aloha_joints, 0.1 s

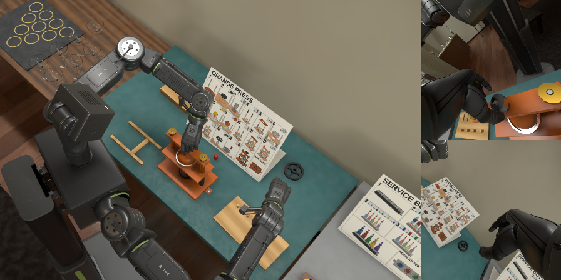R joints 119 83 -117 109 113 -29 -22, 561 -314 377, 35 25 -91, 74 52 42, 23, tips 12 15 104, 13 64 105, 5 37 62, -8 34 55, -18 33 50. L joints 99 24 -111 91 137 -70 -93, 445 27 251, -1 0 -100, 81 58 -1, 34, tips 12 -6 104, 12 -68 105, 6 -36 62, -8 -34 55, -18 -32 49. Torso joints 801. Base. Camera 32 -661 1622, 31 42 -85, 84 -54 5
[1.730, 0.427, -1.934, 1.594, 2.385, -1.226, -1.620, 0.42, 0.012, -0.006, 0.104, 0.012, -0.068, 0.105, 0.006, -0.036, 0.062, -0.008, -0.034, 0.055, -0.018, -0.032, 0.049, 2.073, 1.453, -2.042, 1.894, 1.968, -0.508, -0.390, 0.28, 0.012, 0.015, 0.104, 0.013, 0.064, 0.105, 0.005, 0.037, 0.062, -0.008, 0.034, 0.055, -0.018, 0.033, 0.050, 0.801, 0.000, 0.000, 0.000]

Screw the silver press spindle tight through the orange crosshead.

[1.735, 0.405, -1.937, 1.620, 2.385, -1.192, -1.591, 0.21, 0.012, -0.016, 0.104, 0.012, -0.069, 0.105, 0.006, -0.036, 0.062, -0.008, -0.034, 0.055, -0.018, -0.032, 0.050, 2.074, 1.456, -2.042, 1.898, 1.963, -0.509, -0.387, 0.28, 0.013, 0.015, 0.104, 0.013, 0.064, 0.105, 0.005, 0.037, 0.061, -0.008, 0.034, 0.055, -0.018, 0.033, 0.050, 0.801, 0.000, 0.000, 0.000]
